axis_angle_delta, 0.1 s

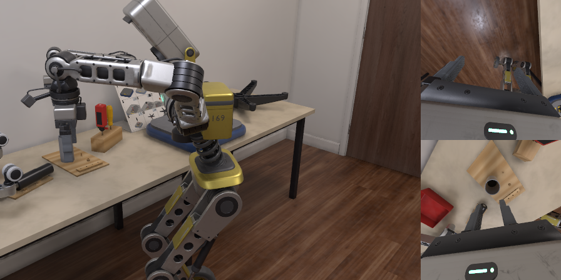R 508 -472 945, 0 0 -100, -99 -12 0, 38. L 388 382 1086, 0 0 -100, 0 -100 0, 110. Base. Camera 271 1444 1528, -21 -90 -38, -98 21 2

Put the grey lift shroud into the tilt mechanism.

right position: -0.2 -0.1 -4.2; rotation: -0.01 0.04 -1.00 1.3
left position: 0.0 0.0 0.0
